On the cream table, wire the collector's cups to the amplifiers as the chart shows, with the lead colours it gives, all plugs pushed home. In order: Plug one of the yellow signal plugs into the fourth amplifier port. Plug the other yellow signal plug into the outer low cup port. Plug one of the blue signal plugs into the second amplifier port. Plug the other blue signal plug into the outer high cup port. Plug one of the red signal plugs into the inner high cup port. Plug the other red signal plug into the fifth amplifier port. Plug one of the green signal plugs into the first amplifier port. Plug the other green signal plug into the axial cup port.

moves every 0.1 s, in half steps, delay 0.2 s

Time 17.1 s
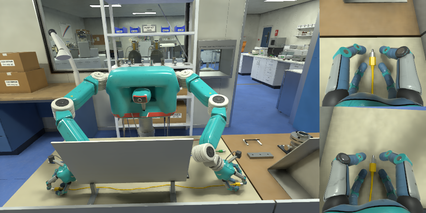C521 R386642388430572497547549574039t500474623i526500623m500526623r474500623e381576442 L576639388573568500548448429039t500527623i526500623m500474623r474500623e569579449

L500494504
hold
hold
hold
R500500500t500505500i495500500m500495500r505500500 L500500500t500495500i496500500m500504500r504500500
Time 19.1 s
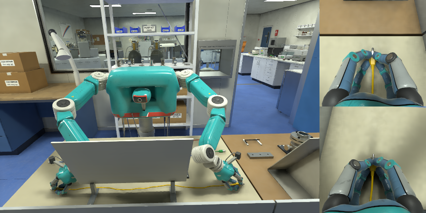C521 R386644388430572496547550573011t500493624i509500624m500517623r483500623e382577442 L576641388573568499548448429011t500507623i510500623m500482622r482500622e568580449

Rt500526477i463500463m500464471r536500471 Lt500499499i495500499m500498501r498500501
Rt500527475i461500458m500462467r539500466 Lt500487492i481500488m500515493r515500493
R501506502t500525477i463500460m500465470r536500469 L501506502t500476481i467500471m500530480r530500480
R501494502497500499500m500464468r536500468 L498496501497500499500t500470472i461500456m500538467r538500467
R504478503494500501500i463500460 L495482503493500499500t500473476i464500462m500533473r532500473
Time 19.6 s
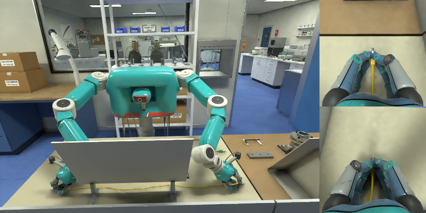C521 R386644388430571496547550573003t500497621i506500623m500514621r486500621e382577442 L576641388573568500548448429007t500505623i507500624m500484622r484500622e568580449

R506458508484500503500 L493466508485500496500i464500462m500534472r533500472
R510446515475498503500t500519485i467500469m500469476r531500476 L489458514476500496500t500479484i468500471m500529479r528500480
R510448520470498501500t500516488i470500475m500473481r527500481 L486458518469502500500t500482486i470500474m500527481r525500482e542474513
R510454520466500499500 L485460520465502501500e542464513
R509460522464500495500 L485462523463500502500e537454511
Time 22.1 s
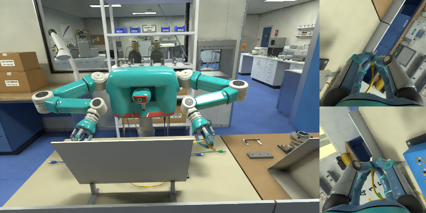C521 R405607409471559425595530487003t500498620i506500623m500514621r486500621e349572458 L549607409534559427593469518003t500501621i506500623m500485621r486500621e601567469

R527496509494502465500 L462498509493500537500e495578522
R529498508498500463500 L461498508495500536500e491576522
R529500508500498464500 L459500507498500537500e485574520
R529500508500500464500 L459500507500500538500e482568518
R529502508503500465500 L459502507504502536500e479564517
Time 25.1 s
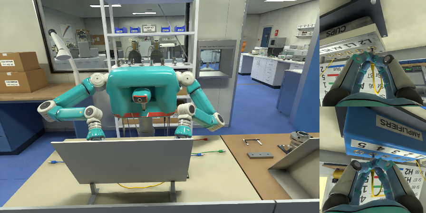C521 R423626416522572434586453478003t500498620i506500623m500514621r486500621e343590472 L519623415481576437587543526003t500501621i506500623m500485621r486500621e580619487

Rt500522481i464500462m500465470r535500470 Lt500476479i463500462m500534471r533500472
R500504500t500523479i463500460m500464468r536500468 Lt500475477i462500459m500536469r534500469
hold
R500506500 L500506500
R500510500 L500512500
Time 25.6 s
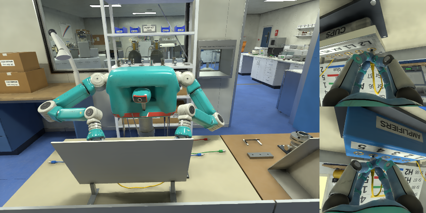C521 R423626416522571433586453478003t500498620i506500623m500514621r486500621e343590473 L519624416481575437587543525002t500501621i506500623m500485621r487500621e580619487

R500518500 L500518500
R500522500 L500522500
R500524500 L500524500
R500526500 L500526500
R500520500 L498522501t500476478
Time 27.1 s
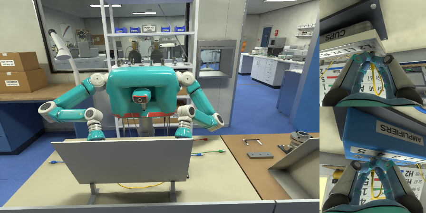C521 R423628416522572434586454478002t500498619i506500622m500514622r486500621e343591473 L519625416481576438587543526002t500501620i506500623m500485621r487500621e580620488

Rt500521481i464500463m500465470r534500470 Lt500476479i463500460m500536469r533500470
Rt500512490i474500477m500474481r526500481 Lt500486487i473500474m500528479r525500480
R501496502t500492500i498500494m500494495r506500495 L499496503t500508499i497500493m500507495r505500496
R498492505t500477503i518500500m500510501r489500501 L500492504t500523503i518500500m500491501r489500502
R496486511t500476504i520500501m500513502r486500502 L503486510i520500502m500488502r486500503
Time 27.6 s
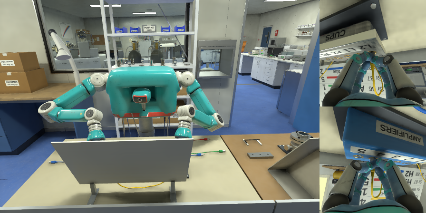C521 R423628416522572434586454478003t500498619i506500622m500514622r486500621e343591473 L519625415481576438587543526002t500501620i506500622m500485621r487500621e580620488

R494478516i518500503m500515503r485500503 L505476515t500520504i517500503m500486503r485500503
R493474521m500509502r491500502 L505470520t500509501m500491501r491500501
R492470524m500503500r498500500 L506468522i504500500m500497500r497500500
R492470524m500499500r501500500 L508468521m500501500r501500500
R495476518 L506476517r501500500e508490494
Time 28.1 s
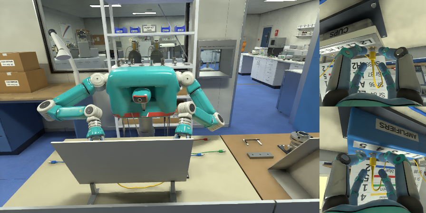C521 R422623419522572434586453478041t500473623i525500623m500528624r472500623e341587474 L520620419481576438587543525040t500526623i525500623m500472623r472500623e581619487

R496484511m500499500 L503484510
R498492505 L501490506
L499494503
hold
hold
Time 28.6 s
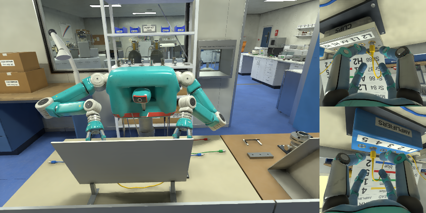C521 R421618422522572434586453478040t500473623i526500623m500527623r473500623e340585474 L521616422481576438587543526039t500526623i526500623m500474623r473500623e582618486

hold
hold
hold
L500498500
hold
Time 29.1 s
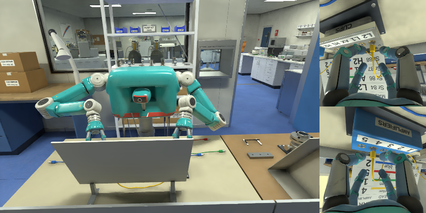C521 R421618422522572434586453478040t500473623i526500623m500527623r473500623e340585474 L521616422481576438587543526039t500526623i526500623m500474623r473500623e582618486

hold
hold
B496500500
B485500500
B471500500
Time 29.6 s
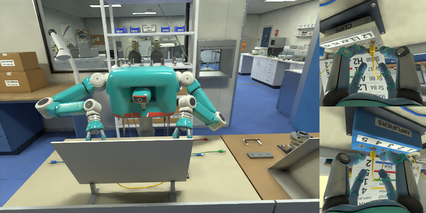C521 R421619422522572434586453478040t500473623i526500623m500527623r473500623e340585475 L521616422481576438587543526039t500526623i526500623m500474623r473500623e582618487

B458500500
R499494507 B450500500
B448500500
B452500500
B459500500
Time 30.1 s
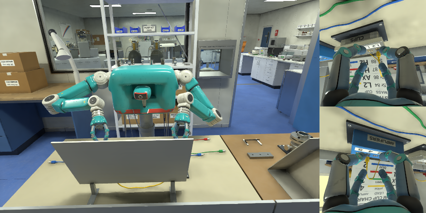C521 R420618444522572434586453478040t500473623i526500623m500527623r473500623e339585498 L521616443481576438587543526039t500526623i526500623m500474623r473500623e581618509

B472500500
B487500500
hold
hold
hold
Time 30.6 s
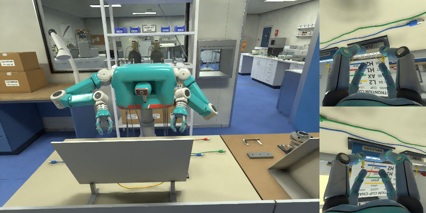C521 R420618459522572434586453478040t500473623i526500623m500527623r473500623e339585510 L520616458481576438587543526039t500526623i526500623m500474623r473500623e581618522

hold
hold
hold
R496496500498500505500 L502498499499502494500 B500500500
R490492498497498512500 L504498500497502488500
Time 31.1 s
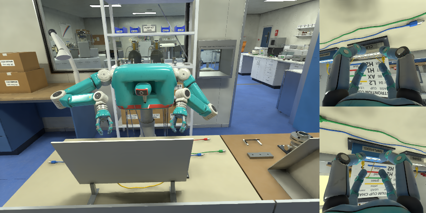C521 R420618458522572434586453478040t500473623i526500623m500527623r473500623e339585511 L520616458481576438587543526039t500526623i526500623m500474623r473500623e581618522

R487488495494496521500 L505500497495504480500
R480486492493496528500 L508500494495504471500
R477484489493494532500 L510500493495506467500
R472484489494494534500 L510502493496506464500
R472486489494496534500 L510502493496506464500
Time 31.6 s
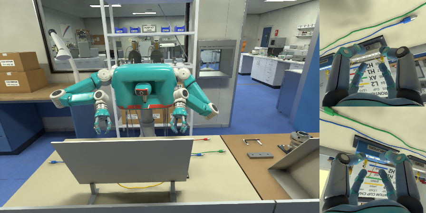C521 R416616457511572432593469482040t500473623i526500623m500527623r473500623e340581507 L522616457493576435594527521039t500526623i526500623m500474623r473500623e581614517

R472486489495496536500 L510502493496504464500
R472488489496496538500 L510502493498504463500e504462462
R472490487498496537500 L509502491500504464500e510446455
R472492487500496536500 L511502490500504464500e506446457
R470492488500498536500 L512502492503504465500e499452461
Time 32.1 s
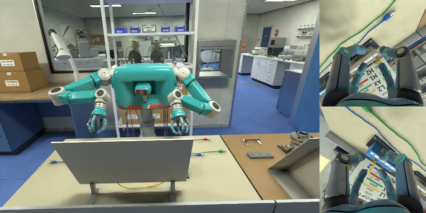C521 R407613453490569429599501488040t500473623i526500623m500527623r473500623e342576502 L525618454516572433598494516039t500526623i526500623m500474623r473500623e582604507

R469494486502498537500 L514502491506502466500e492458461
R468496484506498535500 L511504490508502465500e490444456
R466498485508498536500 L510504488510502466500e490418447
R464500486510498535500 L514502489511502468500e486410449
R464502484514500533500 L515502490515500471500e480426459
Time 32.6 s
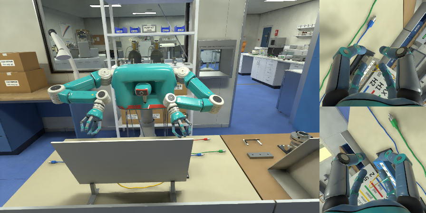C521 R398612449470565430593535492040t500473623i526500623m500527623r473500623e344571498 L529619451537566435591460512039t500526623i526500623m500474623r473500623e580588495

R463504483516500532500 L514502489519500471500e474440466
R463506483519500531500 L514502489522500472500e476456474
R463508483521500530500 L514504489524500475500e477468480
R465508483524498526500 L514504489525500479500e478466482
R464508484527498523500 L514504489528500480500e479468484
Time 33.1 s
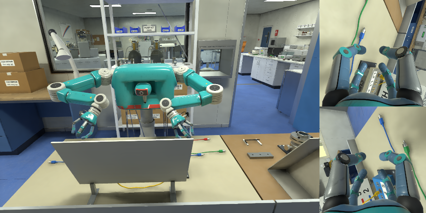C521 R387614444450563440578563501040t500473623i526500623m500527623r473500623e346568496 L534621448556562445576435503039t500526623i526500623m500474623r473500623e574572486

R461510483528498522500 L514504489530502483500e480466485
R463512483528498522500 L513504489531502485500e478466486
R467514483531498518500 L513504489531500487500e476468487
R468514484532498516500 L513506489533502491500e477470489
R466514485534498515500 L514508489534502492500e480472490
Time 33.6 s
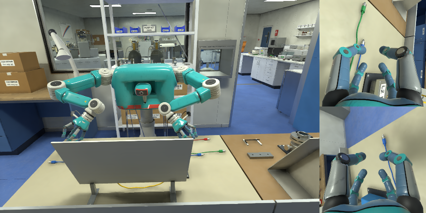C521 R377618440438564456562575522040t500473623i526500623m500527623r473500623e348565494 L538623444567564462563424483039t500526623i526500623m500474623r473500623e568563482

R469516486533496513500 L513508489534502492500e478474491
R469520486534496510500 L513508489535504494500e479478493
R468520484534496510500 L513508489534504497500e476486492
R471524485535496508500 L514514491535504499500e476498492
R473528486535494508500 L514516491535504499500
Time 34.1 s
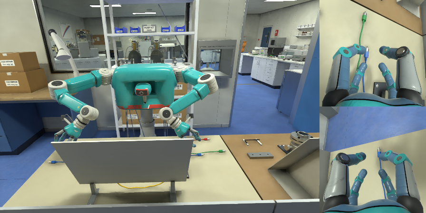C521 R367624436431568475552571548040t500473623i526500623m500527623r473500623e351565491 L543626441571568483556429457039t500526623i526500623m500474623r473500623e562557480

R473530486532494507500 L512516492533504500500
R475532490531496505500 L510518493530506499500
R481526494524496504500 L509514496524504499500
R488516494514496502500 L505510497515502499500
R495506498
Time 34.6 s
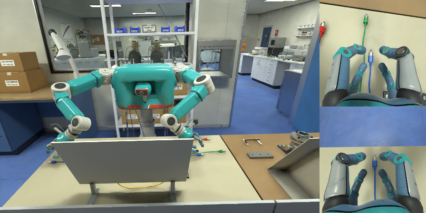C521 R360633432427569494546555570040t500473623i526500623m500527623r473500623e357568487 L546631439572569501553446435039t500526623i526500623m500474623r473500623e557561479

hold
R499498503500500500500
hold
R499498503 L501498502501500502500
R495506504500502500500 L503508505501502502500
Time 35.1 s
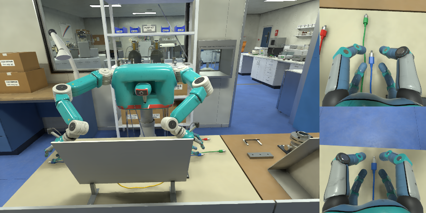C521 R359635432427569496545551573040t500473623i526500623m500527623r473500623e358569487 L546632438573569504552448432039t500526623i526500623m500474623r473500623e556561478

R492518506 L505518506
R493526503500502500500 L507524505500502500500
R495526503 L507526505500502500500
R497520504 L504520505
R499510503 L501512502
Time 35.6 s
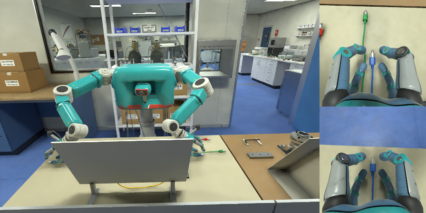C521 R357640432427569497546551573040t500473623i526500623m500527623r473500623e358572487 L548638439572569503552449431039t500526623i526500623m500474623r473500623e557564479

R498502501
L501500502
hold
Lm500498500
Rt500504500i496500500m500496500r504500500 Lt500496500i496500500m500503500r504500500
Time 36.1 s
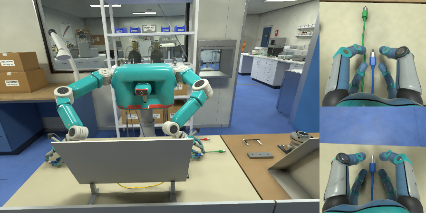C521 R357642433427569497546551573039t500473623i526500623m500526623r474500623e359573487 L548639440572569503552449431038t500526623i526500623m500475623r473500623e556565479

R500500500t500505500i495500500m500495500r505500500 L500500500t500495500m500504500r505500500
Rt500505500i495500500r505500500 L500502500i495500500r505500500
R501502502t500505500i495500500m500495500r505500500 L501504502t500495500i495500500m500504501r505500500
R501506502t500505500i495500500m500495500r505500500 L501506502t500495500i495500500m500503501r505500500
R501508502t500505500i495500500m500495500r505500500 L501508502t500495500i495500500m500503501r505500500
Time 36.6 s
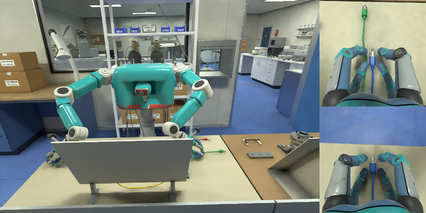C521 R357643432427569497546551573029t500479623i521500623m500521623r479500623e359573487 L548640439572569503552449431027t500521623i522500623m500480622r478500623e556566479

R501508502t500505500i494500500m500498500r502500500 L503510501t500495500i495500500m500503501r505500500
R500510500t500505500i494500500m500502500r499500500 L502510499t500495500i495500500m500503501r499500500
Rt500505500i494500500 L503510501t500495500i495500500
R500510500t500505500i494500500 L503510501t500495500i495500500m500503501r498500500
Rt500505500i494500500 Lt500495500i495500500m500503501
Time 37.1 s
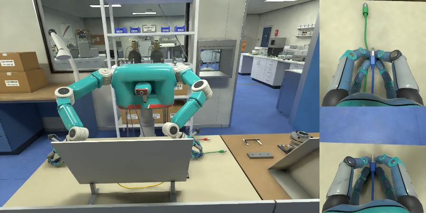C521 R357643432427568497546552572017t500486623i514500624m500517622r483500622e360574487 L547641439572569503552449431014t500513623i515500623m500486622r482500623e556567479

R501510502t500505500i494500499r498500501 Lt500495500i495500500m500503501
Rt500505500i494500499 Lt500495500i495500500m500504501
Rt500505500i494500500 Lt500495500i494500500m500505500
Rt500505500i495500500 Lt500495500i494500500m500505500
Rt500512493i483500489m500487494r514500493 Lt500494500i493500500m500506500
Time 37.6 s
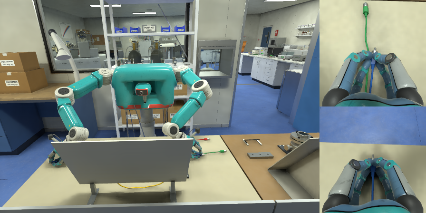C521 R357643432427568497546552572011t500492624i508500624m500517622r483500622e360574487 L548641440572569503552449431005t500507624i509500624m500488624r482500622e556567479

Rt500522482i469500472m500472482r529500481 Lt500493499i491500501m500507499
Rt500528474i463500459m500464471r537500470 Lt500498498i490500499m500508499
Rt500523480i467500468m500471479r532500476 Lm500509498
Ri467500468m500470478 Lm500510499
R501508502502500499500t500522481i466500466m500470476r531500475 Li494500498m500511500
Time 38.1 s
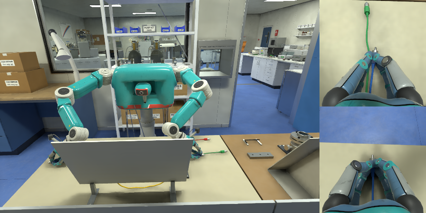C521 R357644432427568497546552572004t500496621i506500623m500514621r486500621e360574487 L547641440572569503552449431004t500507625i505500627m500490625r481500623e556567479

Rt500523481i465500465m500469475r532500474 Lm500512499
Rt500523480i465500464m500468474r533500473 Lt500491495i485500493m500516491r508500497
Ri464500463m500467473r534500472 Lt500491495m500514489
Rt500524479i464500461m500467472r534500471 Li484500492
Rt500525478i463500460m500466471r535500470
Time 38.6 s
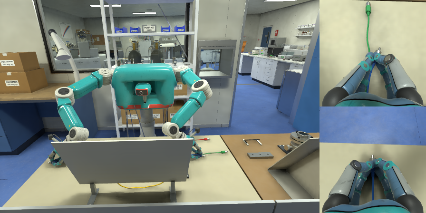C521 R357643432427568497546552572004t500497621i506500623m500514621r486500621e360574487 L547641440572569503552449431001t500507624i505500627m500493627r481500622e556567479

Ri463500459m500466470r535500469
Lm500514492
hold
hold
hold
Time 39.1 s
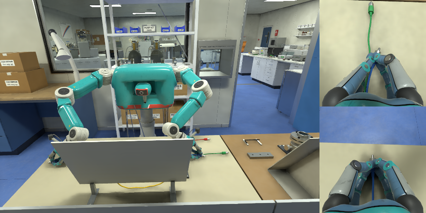C521 R357643432427568497546552572004t500497621i506500623m500514621r486500621e360574487 L548641439572569503552449431001t500507624i504500627m500492626r481500622e556567479

hold
hold
hold
hold
hold
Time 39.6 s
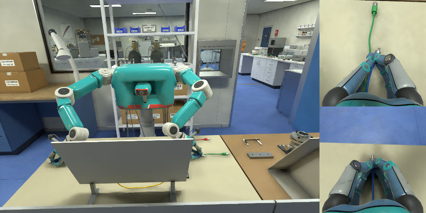C521 R357643432427568497545552572004t500497621i506500623m500514621r486500621e360574487 L548641439572569503552449432001t500507624i504500627m500492626r481500622e556567479

hold
hold
hold
hold
L499500503
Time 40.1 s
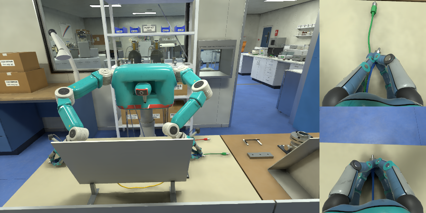C521 R357643432427568497545552572004t500497621i506500623m500514621r486500621e360574487 L548641439572569503552449432001t500507624i504500627m500492626r481500622e556567479

L498490501502502499500
L499486489501506502500
L500488478500508504500
L502494472500508504500t500490495i484500492m500515491r508500496
L503500474500508504500i483500491m500517490r510500496
L502504486499506503500t500489494i481500490m500518489r511500495
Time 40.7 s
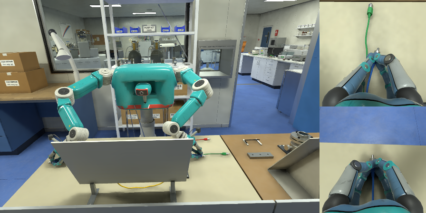C521 R357643432427568497546552572004t500497621i506500623m500514621r486500621e360574487 L548639436571571500550450429001t500507624i504500627m500492625r482500622e556565479

L500508496t500488493i479500489m500519488r512500494
L500506500t500487493i478500488m500520488r514500494
Lt500493497i489500495m500511495r504500499
Lt500495497i491500496m500509495r503500499
hold
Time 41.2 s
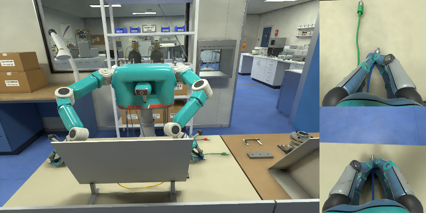C521 R357643432427568497546552572004t500497621i506500623m500514621r486500621e360574487 L548640433570572497548451428000t500506624i503500627m500493625r482500622e556566479

Lt500496497m500509495
Lt500497497i492500496m500507495r503500499
Lt500505499i502500500m500498498r499500500
Lt500516499i517500499m500485499r494500501
Lt500520499i524500497m500480499r492500501
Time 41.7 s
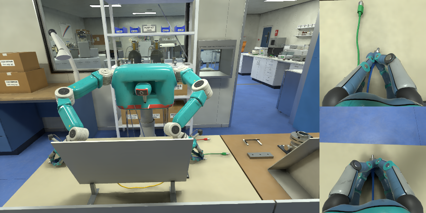C521 R357643432427568497545552572004t500497621i506500623m500514621r486500621e360574487 L548640433570572497548451428004t500509624i504500627m500491624r482500622e556566479

Li521500496m500480499r491500501
Lt500508500i517500497m500485499r492500501
Lm500490500r492500501
Lr493500501
Lt500499500i501500500r493500502
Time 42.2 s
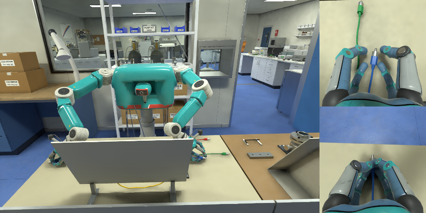C521 R357643432427568497545552572004t500497621i506500623m500514621r486500621e360574487 L548640433570572497548451428040t500528623i526500624m500475621r476500622e556566479

Lm500494502r493500502
Lm500494503r493500502
Lr492500502
L498502501502502499500t500499500
L500500500502506499500r493500502
L502498499501512497500m500494502
L502494499500518496500m500495502r493500502
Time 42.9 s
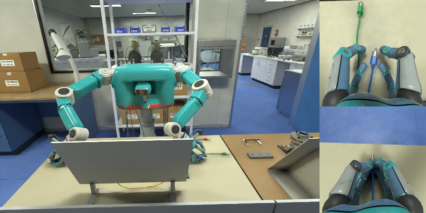C521 R357643432427568497545552572004t500497621i506500623m500514621r486500621e360574487 L548640433570572497547451427040t500527623i527500624m500474623r474500622e556565479

L502492499499520494500
L504492498499516494500m500498501r496500501
L502492499499510498500m500502500r499500501
L499494498m500504499r502500500
Lr505500499
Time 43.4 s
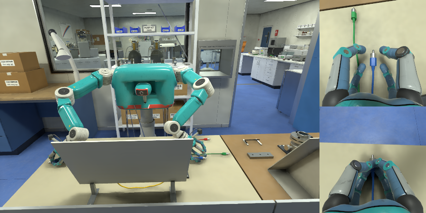C521 R357643432427568497545552572004t500497621i506500623m500514621r486500621e360574487 L549639433571569486534449421044t500526623i527500624m500469625r468500624e558563479

Lr505500498
Lm500502499r504500499
L498500501t500495500i494500499m500507499r507500499
L496504502i494500500r505500500
L496508502i494500500r505500500
L498510501t500495500i495500500m500505500r505500500
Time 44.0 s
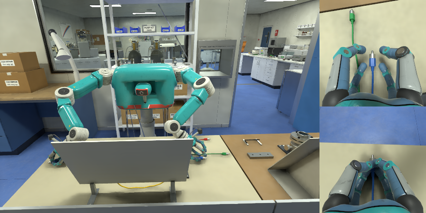C521 R357643432427568497545552572004t500497621i506500623m500514621r486500621e360574487 L549639432571569485533449421035t500524623i525500623m500475623r475500623e558563479

L498508501t500495500i494500500m500504500r505500500
L498506501i494500500m500504500r505500500
L498508501t500495500i494500500m500505500r505500500
L500508500t500495500i494500499m500499500r499500500
L501508502i494500499
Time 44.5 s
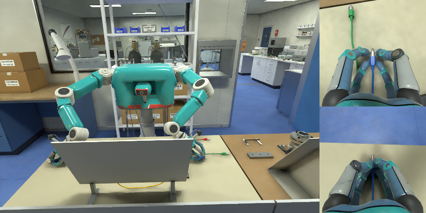C521 R357643432427568497546552572004t500497621i506500623m500514621r486500621e360574487 L548641433571569485533449421022t500517623i517500624m500482623r482500623e557565479

Lt500495500i494500500m500498500
L501508502502500499500t500495500
Lt500495500i495500500
Lt500495500i494500500
Lt500495500i494500500
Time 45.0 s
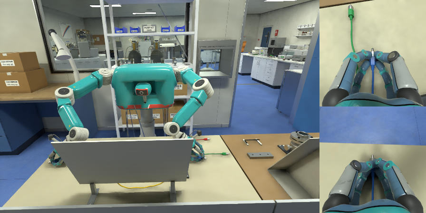C521 R357643432427568497545552572004t500497621i506500623m500514621r486500621e360574487 L548641432571569485533449421014t500510623i510500624m500483622r483500622e557565479

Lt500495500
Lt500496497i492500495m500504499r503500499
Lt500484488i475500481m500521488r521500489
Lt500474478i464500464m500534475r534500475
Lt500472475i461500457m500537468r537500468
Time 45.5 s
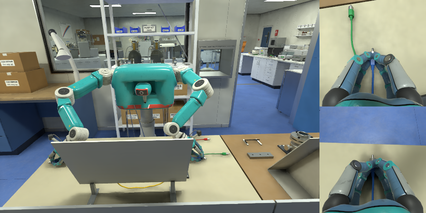C521 R357643432427568497545552572004t500497621i506500623m500514621r486500621e360574487 L548641433571569485533449421009t500506623i506500624m500484622r484500622e557565479

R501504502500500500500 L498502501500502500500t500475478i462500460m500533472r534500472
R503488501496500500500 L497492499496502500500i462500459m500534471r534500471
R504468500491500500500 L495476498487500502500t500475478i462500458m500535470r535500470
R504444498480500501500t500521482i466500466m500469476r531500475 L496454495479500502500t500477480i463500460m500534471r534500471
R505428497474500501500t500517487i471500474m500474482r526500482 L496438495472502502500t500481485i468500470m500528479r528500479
